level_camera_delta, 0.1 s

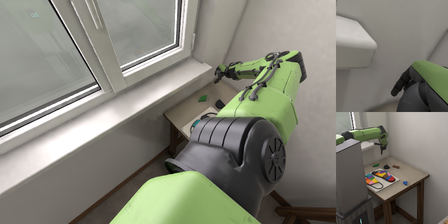R 313 596 681, -15 97 21, 15 -19 97, 34, tips 15 13 124, 15 81 125, 6 43 74, -10 40 66. Base. Head -49 56. Camera 721, 0 82 57, 100 0 0

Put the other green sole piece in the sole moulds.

R500523502499500500501t500500500m500500500r500500500 B500500500
